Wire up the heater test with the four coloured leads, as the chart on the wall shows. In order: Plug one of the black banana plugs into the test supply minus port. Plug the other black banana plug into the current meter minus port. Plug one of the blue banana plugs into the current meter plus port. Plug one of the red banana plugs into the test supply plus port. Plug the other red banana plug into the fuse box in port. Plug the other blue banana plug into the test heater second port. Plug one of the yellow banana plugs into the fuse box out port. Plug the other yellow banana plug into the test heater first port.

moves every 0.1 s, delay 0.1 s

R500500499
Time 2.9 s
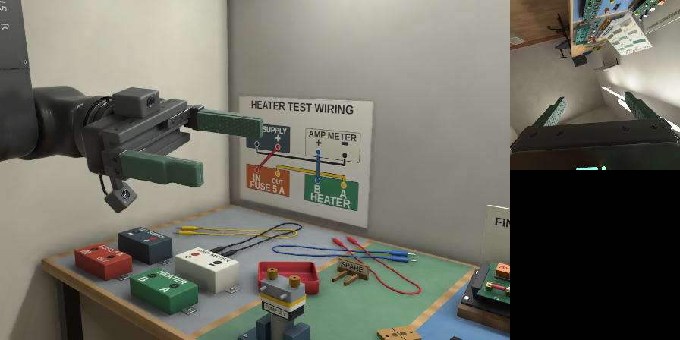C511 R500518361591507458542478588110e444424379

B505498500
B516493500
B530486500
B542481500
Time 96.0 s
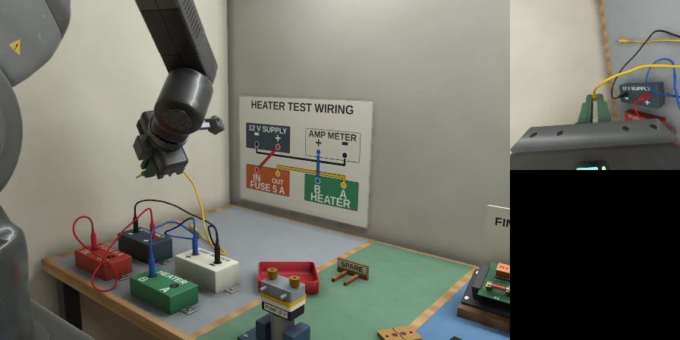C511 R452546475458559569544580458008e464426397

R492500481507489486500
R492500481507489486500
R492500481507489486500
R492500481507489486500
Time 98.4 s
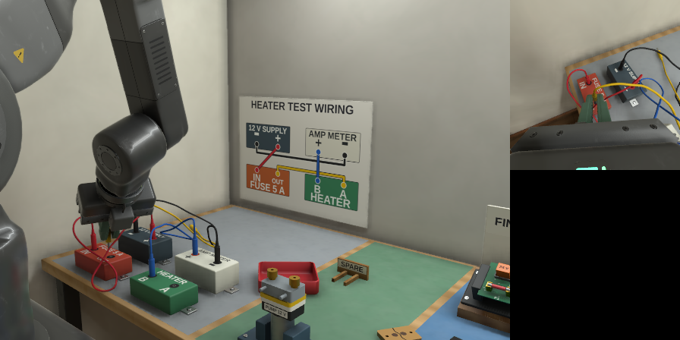C511 R441569448466573559587500550008e464432404

R501503499500500499500
R502508500
R502508500500500499500
R501506500
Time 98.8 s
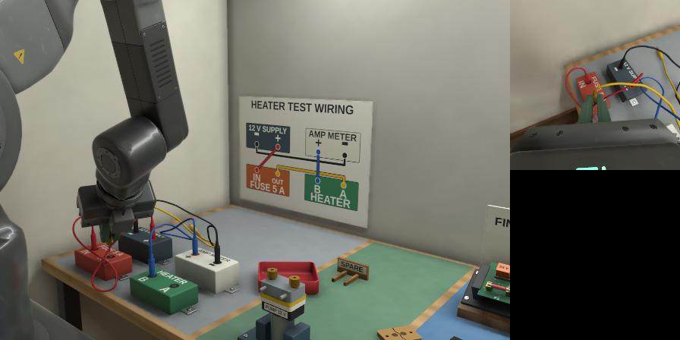C511 R441571449466573559587499550008e464434406

R500507499499500499500
R500509499
R500510499499500499500
R500512499498500499500
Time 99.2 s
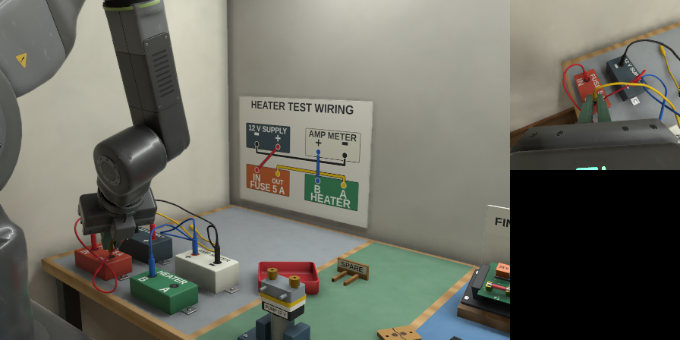C511 R441574449467574559587499550008e465436408

R500513499
R500514499497500499500
R500511499
R500511499497500498500
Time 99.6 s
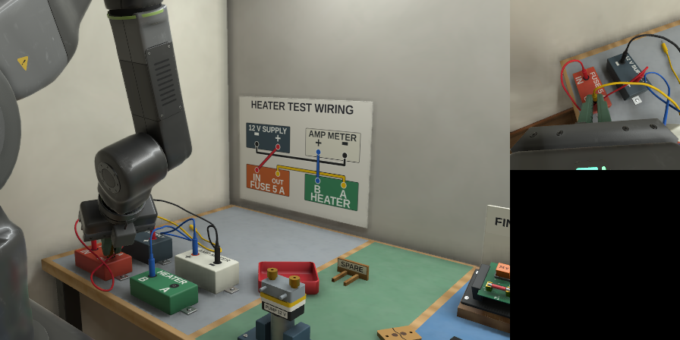C511 R441576449467574559586499550008e466439410

hold
hold
R500505499498500499500
R500500499499500500516
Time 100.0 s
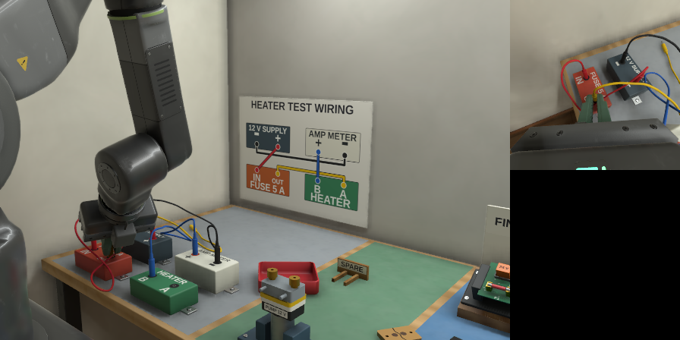C511 R441576449467574559586499551008e466439410

R500499499500500500500
hold
hold
R501497497
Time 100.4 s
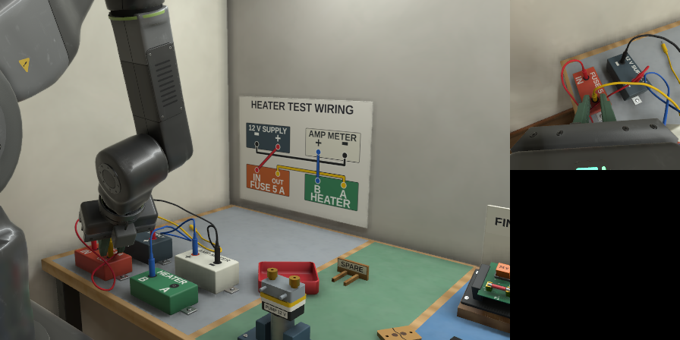C511 R441576449466573559586499550024e467439410

R505488491500503501500
R509478485500506502500
R512470486499510505500
R513467491499514508514
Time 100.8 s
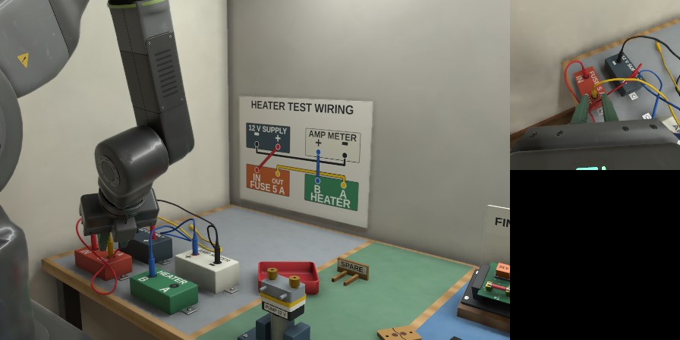C511 R443571446468573560588500547024e468434405

R510469499500515510500
R508474505500515511500
R506479510499514512500
R505482512499514513500
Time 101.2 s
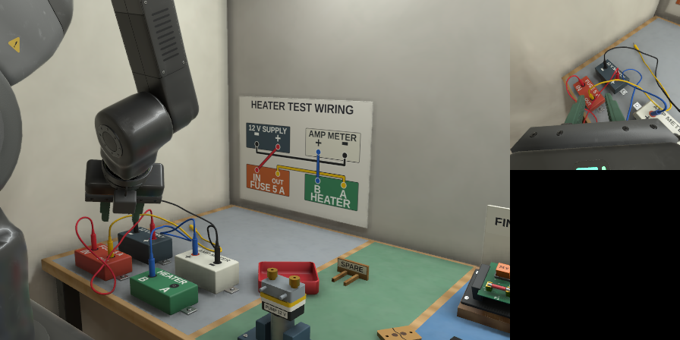C511 R448559445471570566595514527038e467424394

R504485513499513513500
R505486514498513513500
R505488515498513514500
R505490516498513514500
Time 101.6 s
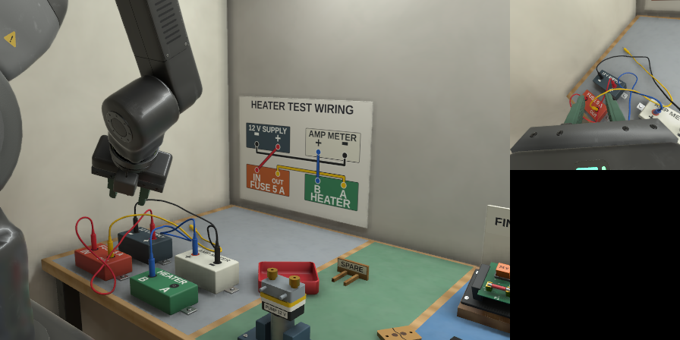C511 R450552451472566570594533507038e465421390

R506492517498512514500
R506493517498512514500
R506494517497512514500
R506495517497512514500
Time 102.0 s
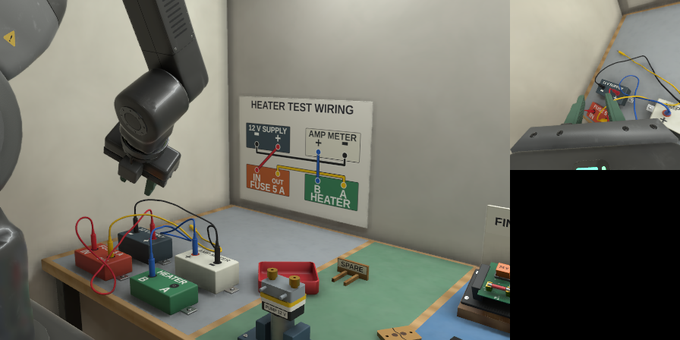C511 R452548458471562573585552489038e465421390

R506497517497512514500
R507498517497512514500
R506498517496511515500
R506498517496511515500
